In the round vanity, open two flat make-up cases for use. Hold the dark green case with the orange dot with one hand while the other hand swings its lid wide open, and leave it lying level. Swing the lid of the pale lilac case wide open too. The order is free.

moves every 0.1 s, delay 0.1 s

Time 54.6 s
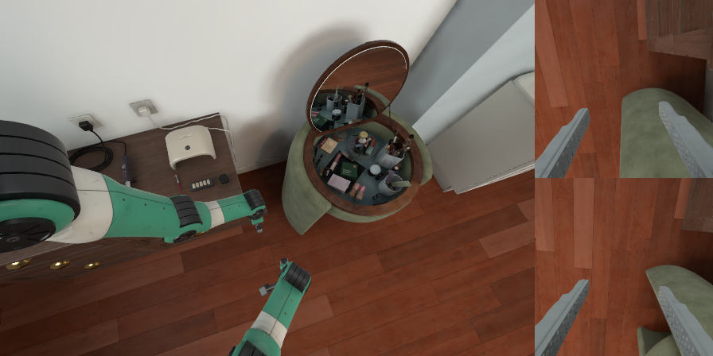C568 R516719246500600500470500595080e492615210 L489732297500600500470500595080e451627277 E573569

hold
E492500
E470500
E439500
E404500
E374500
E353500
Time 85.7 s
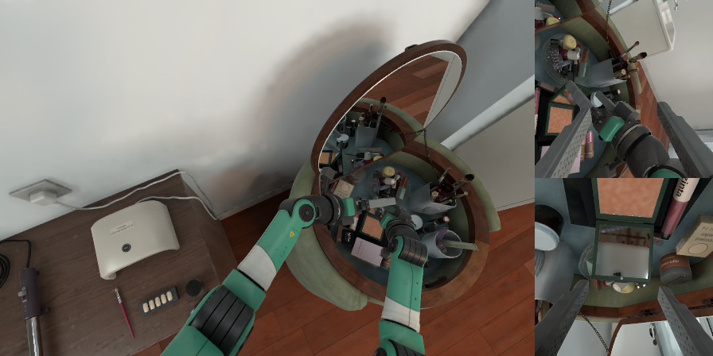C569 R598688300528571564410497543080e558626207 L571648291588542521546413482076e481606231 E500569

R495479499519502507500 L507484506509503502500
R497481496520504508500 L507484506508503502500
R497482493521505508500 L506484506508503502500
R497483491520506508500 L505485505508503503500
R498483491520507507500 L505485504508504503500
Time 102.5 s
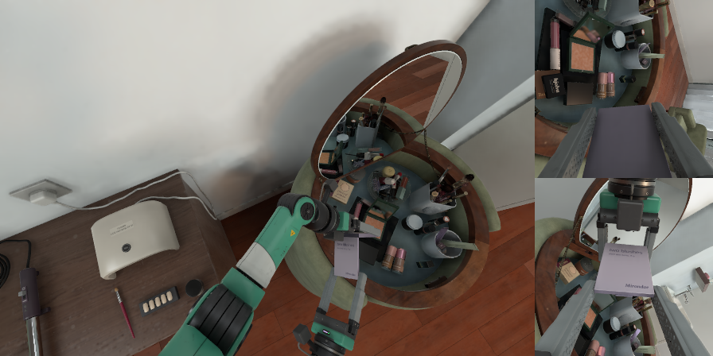C569 R546649250542515590561422485063e576624180 L563658273578562490560422486063e480606232 E500569

R484487504
R491492503500500501500
hold
R498498500
hold
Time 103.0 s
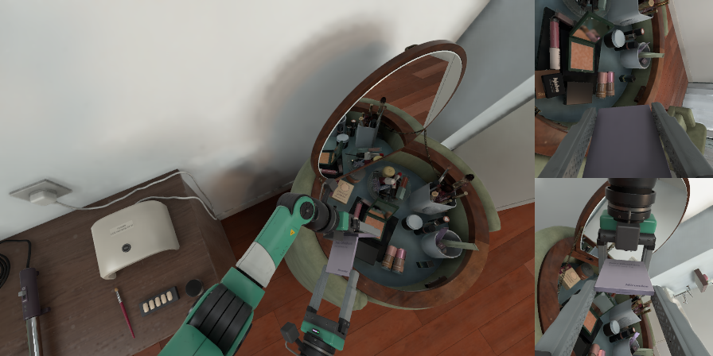C569 R541645251542516589561422485063e571626181 L563658273578562490560422486063e480606232 E500569

hold
R500499500501500500490 L501500500501500500517
hold
hold
hold
hold
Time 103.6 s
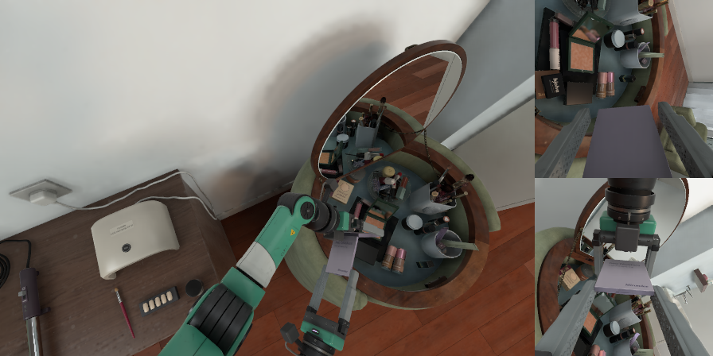C569 R540645251542515589561422485063e571626181 L563658273578562490560422485080e480606232 E500569

R500500500
L500500501
L498498504
L496496510
L491492519500499499500
L487488527501498499500
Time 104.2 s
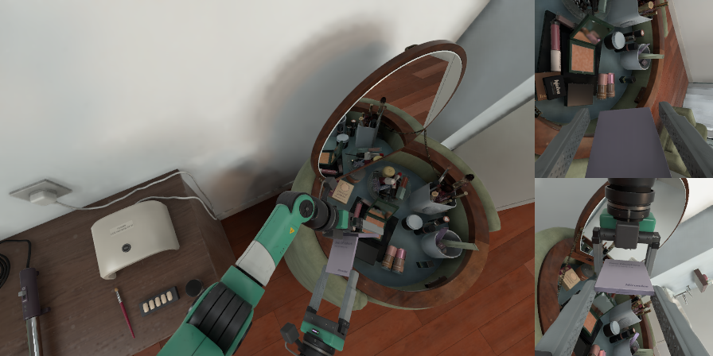C569 R540645251542515589561422485063e571626181 L562657275578562490560422485080e480604234 E500569

R501502501498501499500 L484485527504499501500
R503505501495503497500 L485482522508502504500
R506510502490506495500 L487480511511506509500
R509514503486509493500 L489477502513508513500
R511517505482510492500 L486474497514507516500
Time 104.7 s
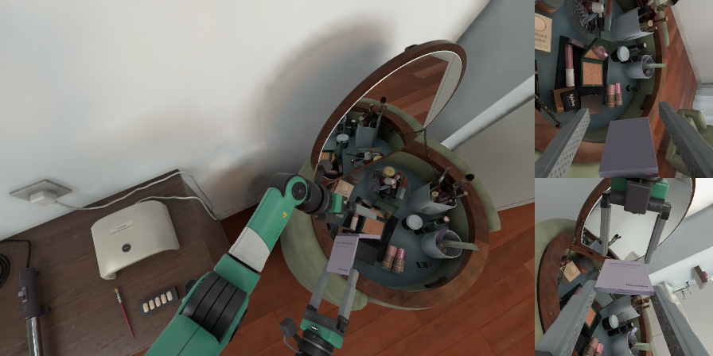C569 R542647251546520586558419488063e569627180 L557651283575566494563426477080e479602237 E500569

R512518505479511492500 L483471495513505516500
R511518506478510493500 L480471493510502514500
R511518506477509494500 L479471491507499512500
R510517508477508495500 L478474489503497509500
R510516509476507496500 L477475488499496505500
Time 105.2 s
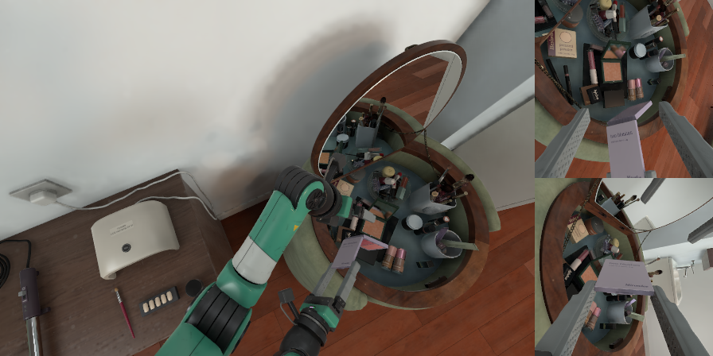C569 R546655254561538570549413505063e560629180 L549639281560580502575445464080e480606233 E500569

R510515511476505498500 L475477492496495501500
R510514512475504499500 L471477497495494498500
R511512514475502501500 L467477502494493495500
R512511516475501502500 L465477506494492493500
R512511518475500503500 L463478510495491491500
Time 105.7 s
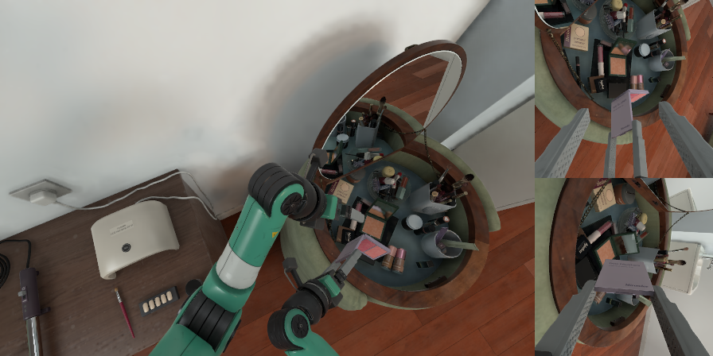C569 R551661258566558548548419533063e550630184 L538629279560580504578443473080e476608232 E500569

R513513518475499503500 L464477512496491490500
R512516517475497502500 L466477512496492491500
R511519515475496501500 L469478512497492491500
R511521514476495501500 L473479512498493493500
R512521512476496501500 L477481512499493494500
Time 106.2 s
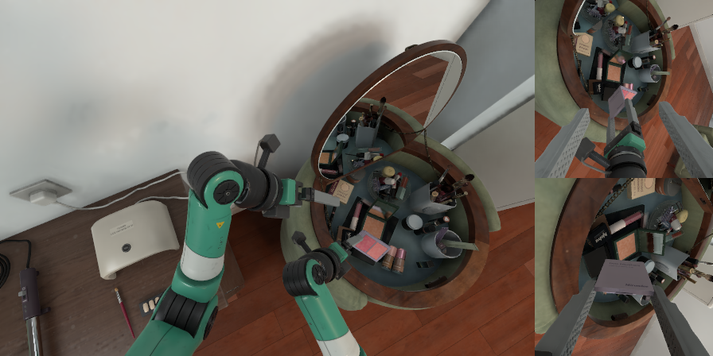C569 R556667265563574526549437560063e543629195 L524620283569572508572432485080e466610234 E500569

R513520511476495503500 L482483511500494496500
R515518510475495504500 L487485510500495497500
R516516509476495506500 L492489508501497498500
R517514508476495507500 L496492507501498499500
R517512507477495509500 L500496506502499501500
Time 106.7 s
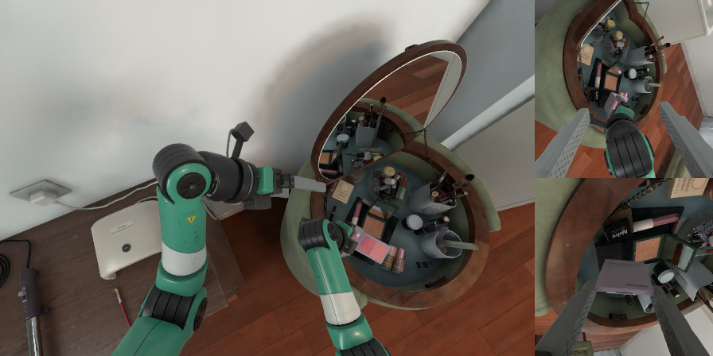C569 R562676270556583500547468582063e541625213 L517613288572568513569428491080e461610236 E500569

R518511505478495510500 L503499505502500501500
R517513504481496510500 L505503504502502501500
R514518503485496509500 L505507503501504501500
R509524502490497507500 L504510503501505500500
R505528502 L502512502500506499500
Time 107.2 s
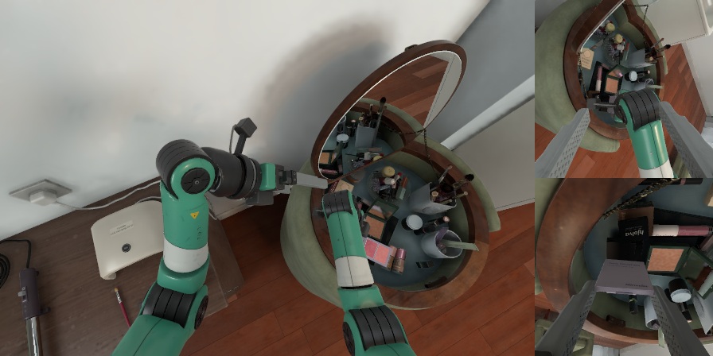C569 R570682271546587481544495589063e546620223 L520615289571569513570430488080e463609236 E500569

R503526503 L499513502500505497500
R502522504 L497513502500505495500
R501515504500500500500 L496511502500504495500
R501509504 L496508502500503495500
L498505501
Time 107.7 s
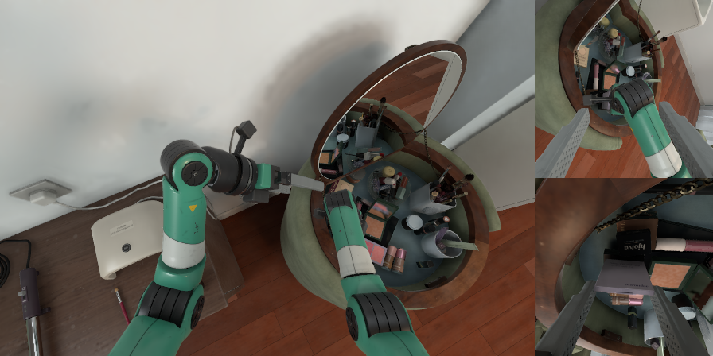C569 R570691273544587479544499590062e545616230 L518619290576565508565426483080e460610237 E500569

hold
hold
hold
R500500500500500500513
hold
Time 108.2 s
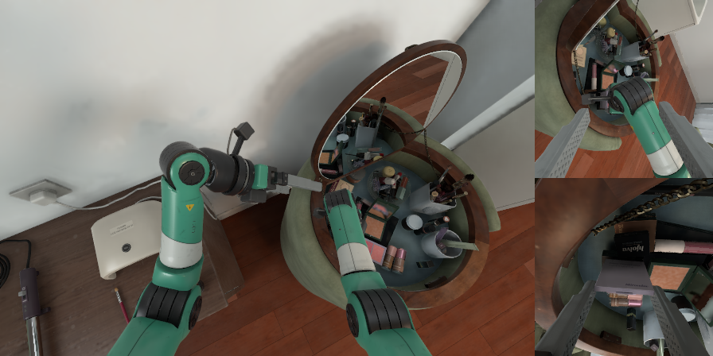C569 R570691273544587479544499590062e545615231 L518620291577563507564425482080e459610236 E500569

hold
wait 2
R498497501
R496492502
R493484503
R493477503501501500500
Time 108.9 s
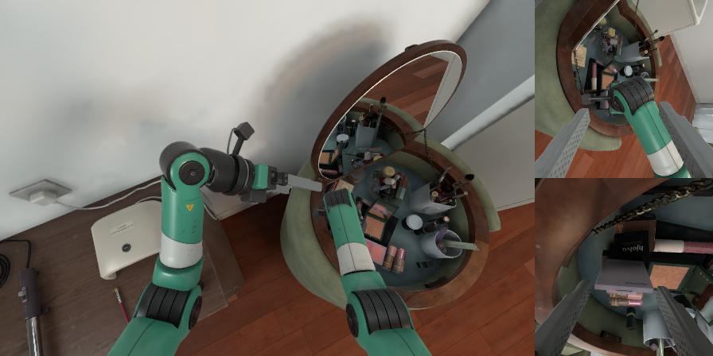C569 R569691273544587479544499590075e545615231 L518620291577563507564425482080e459610236 E500569

R499475499502504500500
R507477492504507500505
R517483483506510500500
R525488477509512500500 L500500500
R531493472512513499500
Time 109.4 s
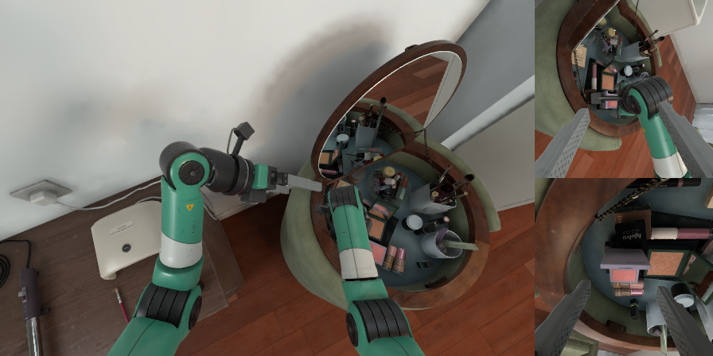C569 R570682272543588480549496587075e546618226 L518620291577563507564425482080e459610236 E500569

R535495469514513499500
R538497466516513498500
R538497466517512498500
R528498474513508498500
hold
